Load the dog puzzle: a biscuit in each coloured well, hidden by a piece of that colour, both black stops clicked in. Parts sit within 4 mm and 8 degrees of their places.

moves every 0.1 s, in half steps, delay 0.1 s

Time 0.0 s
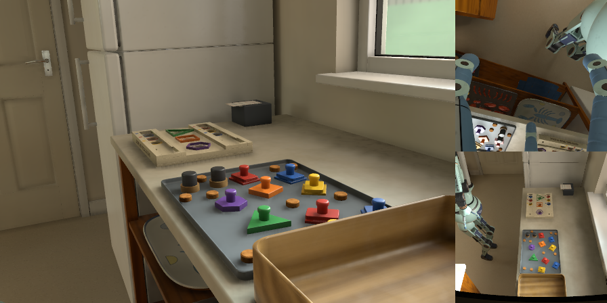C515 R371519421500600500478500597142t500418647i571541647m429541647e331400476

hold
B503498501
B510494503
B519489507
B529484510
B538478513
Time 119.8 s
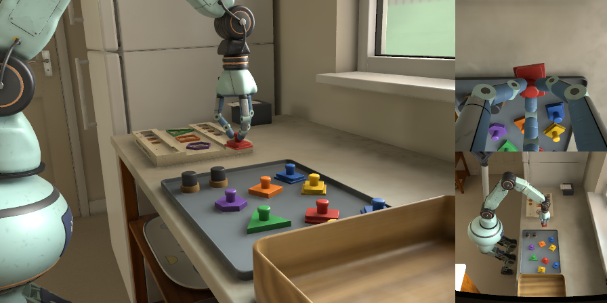C515 R506557510500600499599500483016t500485646i513508646m485508646e444441481

R491500608502510501500t500512495i486492492m515491492
R492502606501510498500t500513494i484491491m517490491
R490504605501510498500t500515493i482490489m519489489
R491506599502508501500t500511495i487493493m514491492
R493512584502506501500t500512494i485492491m516490491
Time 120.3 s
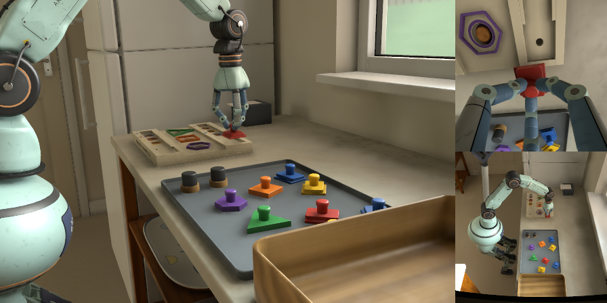C515 R503557539500600499597500474015t500485647i513508646m485509647e446447493

R494520563503506499500t500510495i487493493m514491492
R496526533
R500524511t500511495
R502514501500500500500
R501504498
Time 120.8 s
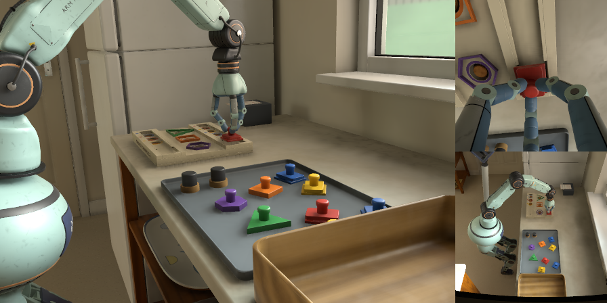C515 R502563548500600500596500472016t500485647i513508646m485509647e448452499

hold
hold
R503508499500498500500
R506516501500496500500
R506520501
R501524498t500512494i485491491m516490491
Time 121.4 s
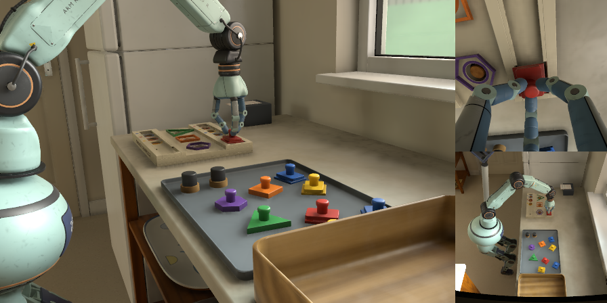C515 R503564548500600500596500473016t500486646i514508647m485509646e449454500

R499520497t500513494i482489489m517488490
Rt500514493i480489488m518488490
Rm518489489
Ri481490489
R497508497
R499500497
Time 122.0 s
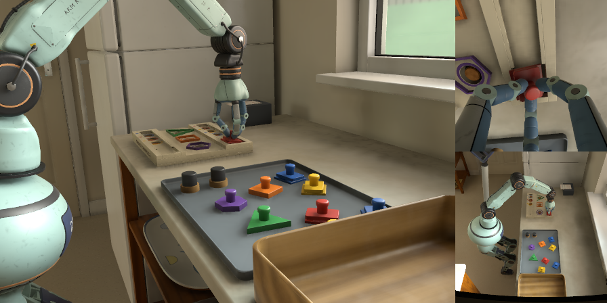C515 R503566548500600500596500473014t500487646i514508646m486508646e450454500

R498492499
R500484500
R500480500t500509496i486492493m514494494
hold
R500496500
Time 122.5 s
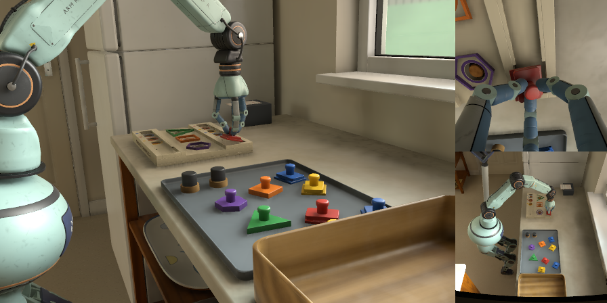C515 R503563547500600500596500473015t500486646i514508646m486508646e449453499

Rm514494493
hold
hold
R498500499503498493500
R498500499507498484500
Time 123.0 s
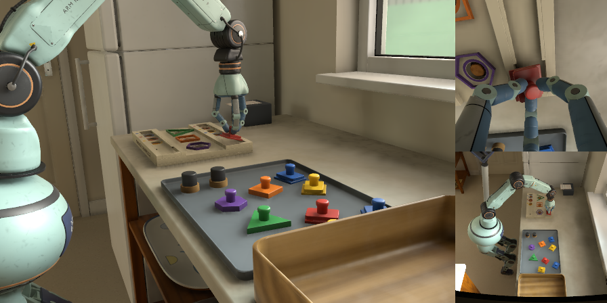C515 R503563547501600500596499474015t500486646i514508647m486508646e448452498

R496500498511500476500
R494500499512500473500
R496500500511498476500
R497500501508498482500
R498500499507500490500
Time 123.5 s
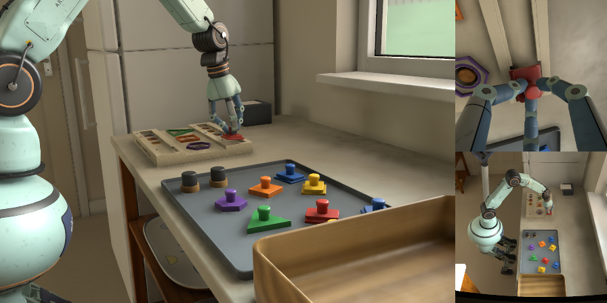C515 R503563548521597510595482474015t500486646i514508647m486508646e442445495

R498500499
hold
hold
R502502501
R502506501
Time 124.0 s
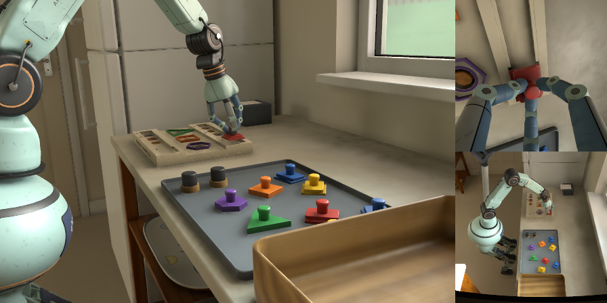C515 R503563548524596512594480473015t500486646i514508647m486508646e441445494

R502512501
R499516502
R500518500
R500516500
R500510500i485492492m514495493
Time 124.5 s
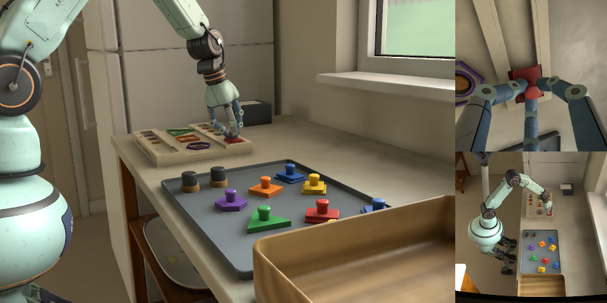C515 R503567548524596512594480473015t500486646i514508647m486508646e443447496

hold
Rt500511495i483490490m516494491
Rt500512494i482489489m518493490
R499502502t500513493i480488487m520491488
R496502509
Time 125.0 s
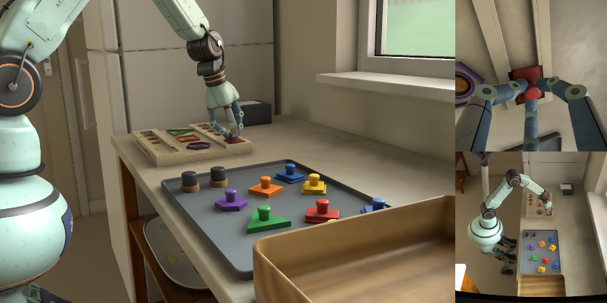C515 R503567548524596512594480473014t500487646i514508646m486508646e443447496

R490502522498500499500
R483502543m520492489
R476502559
R473502569
R472502573
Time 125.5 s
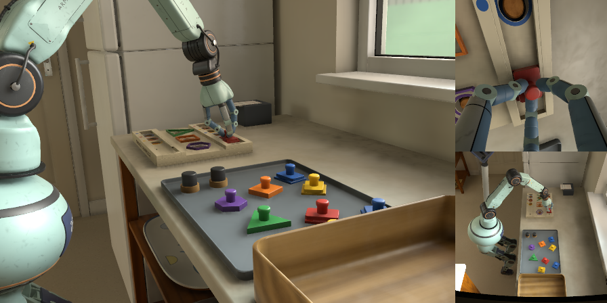C515 R498567560525596511594479473014t500487646i513508646m486508646e442449502

R468502576
R468502576
R470502576
R470502576
R469502574
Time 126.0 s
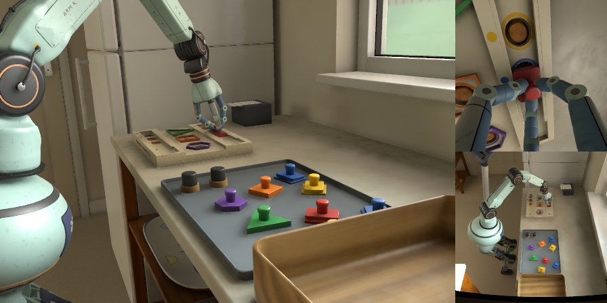C515 R489567580525596511594479473014t500487646i514508646m486509646e439455512

R468502576t500510495i483490490m517493491
R469502574t500511494i481489488m519492489
R471502575t500512494i480489488m520492489
R472502571
R475502561
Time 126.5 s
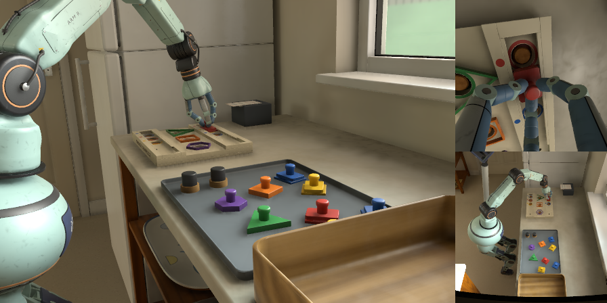C515 R481567600524596511594479473014t500487646i513508646m486509646e435464523

R481502546
R489504530
R494502513
R498502504
hold
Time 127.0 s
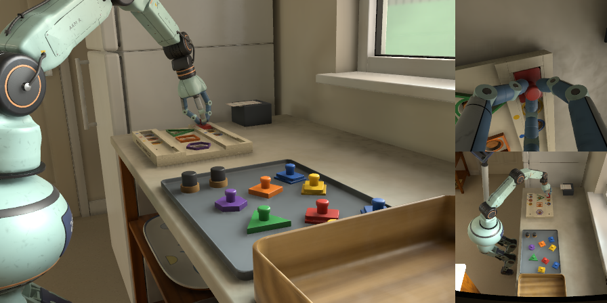C515 R478567606525596511594479473014t500487645i513509646m486509646e434468527

hold
Rt500506498i490493495m511496495
Rt500499500i500499500m501500500
Rt500498500i502501500m498501500
Rt500496500i504502500m497502500
Rt500490500i508504500m494503499
Rt500487501i507503500m494503499
Rt500486501m494502499
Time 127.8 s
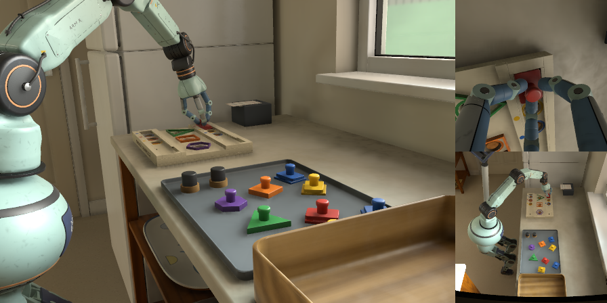C515 R477567607524596511594479473025t500483645i518512646m481512647e434468527

Rt500488502i502500500m498500500
Rt500490502
Rm502499501
Rt500496502
Rt500498502m501500500
hold
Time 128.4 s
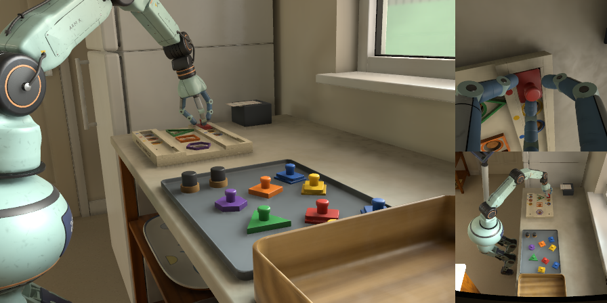C515 R477567607524596512594480473036t500472646i522513647m478512647e434467527

Rt500499502
Rt500499501
Rt500499501
Rt500500501
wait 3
Rt500499500
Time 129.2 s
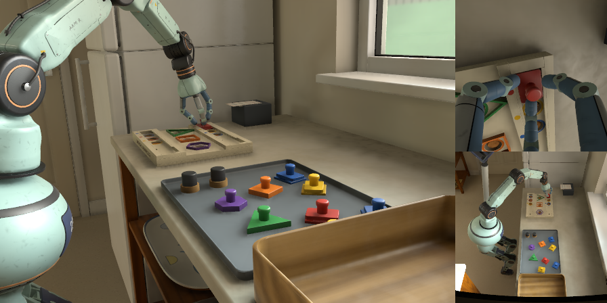C515 R477567607524596512594480473034t500474647i522513647m479513646e434467527

Rt500499500
hold
R503500499t500499500
R503488499499500502500
R505472494498502505500
R512456479497502507500t500501500
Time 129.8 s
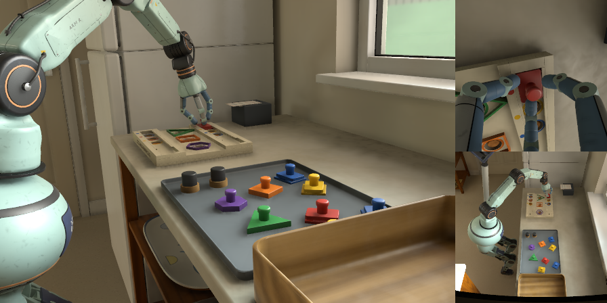C515 R478565607523597511594481473035t500474647i522513647m479513646e434467527

R521456454496502509500t500501500
R533470427496502509500
R542484407497502507500
R543496399498504505500
R543500399498504505500
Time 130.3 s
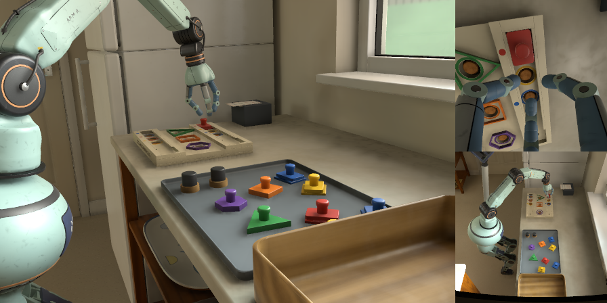C515 R486557589516598508595487472034t500475647i522513647m479513646e438456514

R544500402498504504500
R545500400498504504500
R544500397498504505500
R543500401
R545500400498502504500
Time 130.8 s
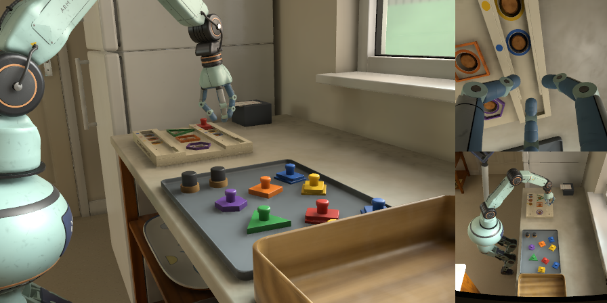C515 R498557561512599506594490469034t500475647i522513647m479513646e442449500

R545500400498504505500
R546500398496504505500
R544502397497504503500
R543500401498504504500
R544500402498504505500
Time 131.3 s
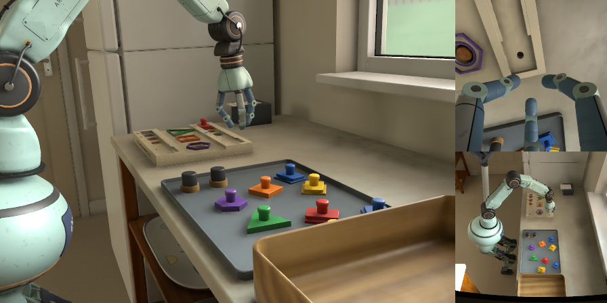C515 R510558534509599505594493466034t500475647i522513647m478513646e447446489

R545500400
R546502398497504503500
R543500401497504503500
R543502399498504505500
R546502398
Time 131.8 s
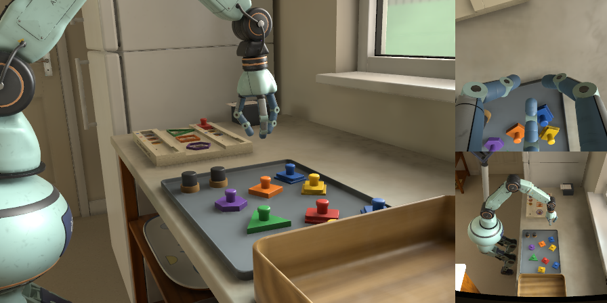C515 R522558506505600503593496463034t500475647i522513647m478513646e453447479

R546500398497504503500
R543500399496504505500
R545502400497504503500
R545506400498504504500
R543508405
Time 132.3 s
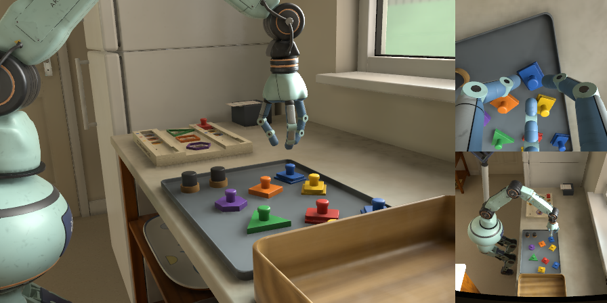C515 R535558479501600501592499460034t500475647i522513647m478513646e461452469

R537512418497502501500
R528512434
R518510455498502499500
R510506478
R503502493
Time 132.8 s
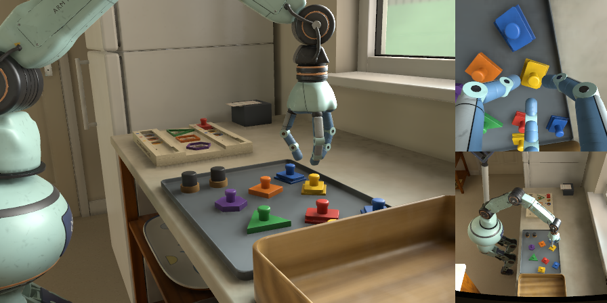C515 R543561461500600500591500458034t500475647i522513647m478513646e466457462

hold
R500500500
hold
R500504500
R502512501
R502524501
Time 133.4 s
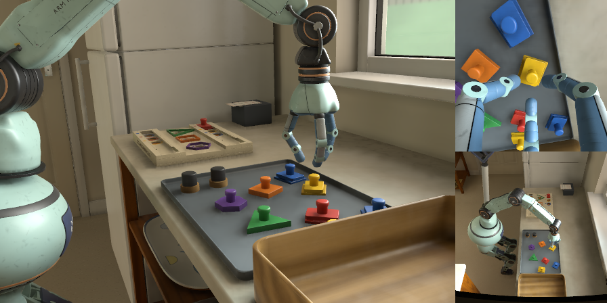C515 R543561460500600500591500458034t500475647i522513647m478513646e467458462

R502536501
R502538501t500506500i496498500m504498500
R500530500
R500518500i496497500m504498500
R500508500t500506500i496497500m504497500
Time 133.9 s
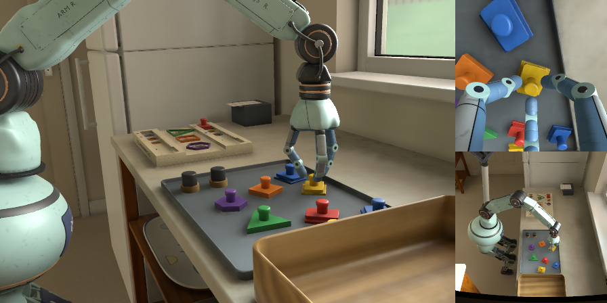C515 R544570460500600500591500458026t500480647i519511647m481511646e470462462

Rt500505500i496497500m504497500
Rt500505500i496498500m504497500
Rt500501500i495498500m499500500
Ri498499500m499500500
Rt500507497i493496496m508495496
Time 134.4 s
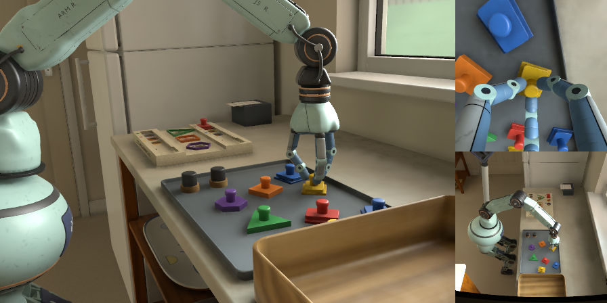C515 R544570460500600500591500458019t500483647i515508647m483510647e470462462

R500496500t500512495i489493494m515492493
R500486500t500513494i488492493m516491492
R499466502i488493493
R498444505
R490436522500496500500
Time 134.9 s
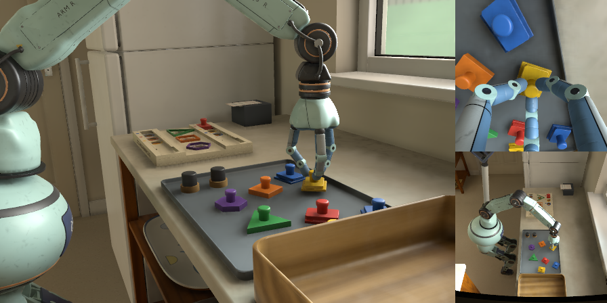C515 R543565460500600500591500458016t500485647i514508646m485509647e467458463

R478448549500490500500t500511495m514491492
R466464575499484502500
R460482589499482502500
R457494595502480501500
R456498597502480501500
